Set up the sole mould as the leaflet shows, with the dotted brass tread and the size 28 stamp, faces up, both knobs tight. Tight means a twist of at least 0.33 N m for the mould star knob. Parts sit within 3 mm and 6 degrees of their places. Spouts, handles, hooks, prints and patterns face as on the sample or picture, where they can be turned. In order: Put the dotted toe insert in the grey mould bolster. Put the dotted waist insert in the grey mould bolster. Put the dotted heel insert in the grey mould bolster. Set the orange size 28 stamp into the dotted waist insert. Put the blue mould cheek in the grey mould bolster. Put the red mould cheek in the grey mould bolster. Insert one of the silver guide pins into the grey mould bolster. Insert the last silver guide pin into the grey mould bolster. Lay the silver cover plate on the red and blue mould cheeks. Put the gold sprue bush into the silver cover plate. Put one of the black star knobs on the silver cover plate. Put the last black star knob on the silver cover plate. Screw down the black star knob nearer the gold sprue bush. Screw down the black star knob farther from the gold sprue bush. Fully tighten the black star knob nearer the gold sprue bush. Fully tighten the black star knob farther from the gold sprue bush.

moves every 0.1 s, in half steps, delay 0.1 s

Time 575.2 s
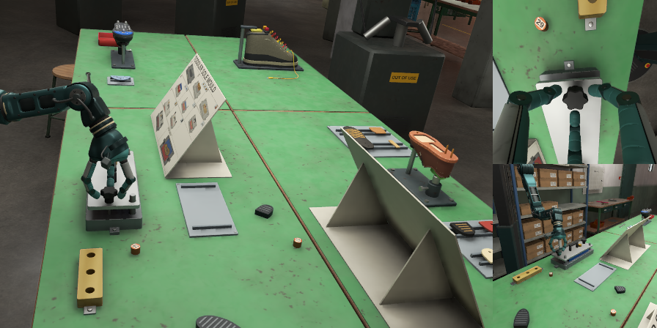C526 R431663520500600500406500535048t500468653i528516652m472516653e348614524

Rt500505500i496498500m504498500
Rt500504500i497498500m504498500
Rt500505500i496498500
R500500500t500505500i496498500m504498500
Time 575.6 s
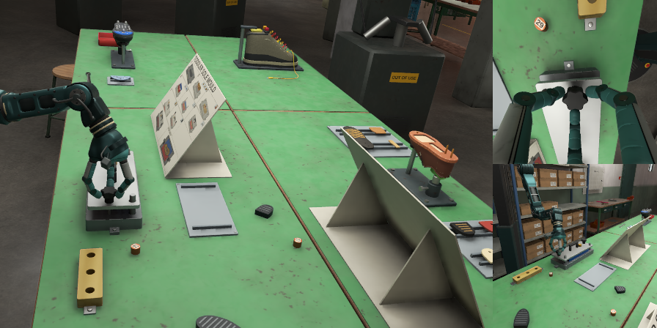C526 R430663520500600500407500536038t500473652i524514652m476514652e348614524

Rt500500499i496498500m504498500
Rt500499499i501500500m504498500
Rt500502499i499499499m501499499
Rt500512497i489493495m510494495
Rt500518493i480488490m518489490
R500500500500506500500m519489490
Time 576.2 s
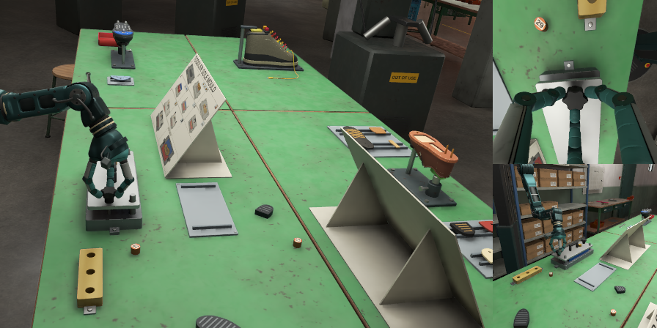C526 R431663520500600500407500536033t500475652i523513652m479512652e349614524

R498500501500534500500
R498500501501564502500t500516493i480488490m519489490
R498500501501580502500t500519492i477487488m522488488
R498500501500584500500t500522490i474486486m524486486
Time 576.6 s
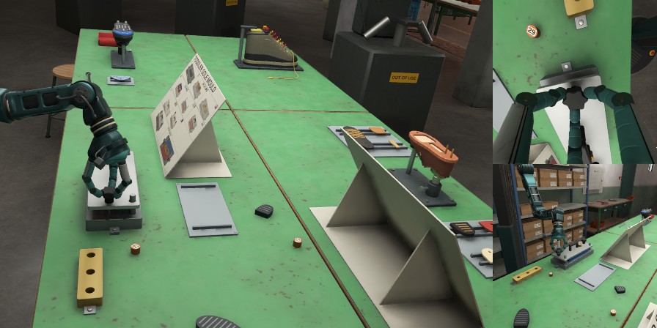C526 R431663520500600500421499562032t500475652i523513652m480512652e352612526

R497500499500586500500t500523489i472484484m525486485
R494502496498582501500i469483482m523487486
R489500494499552503500i470483483m517491490
R484500494499522503500t500523489m513494493
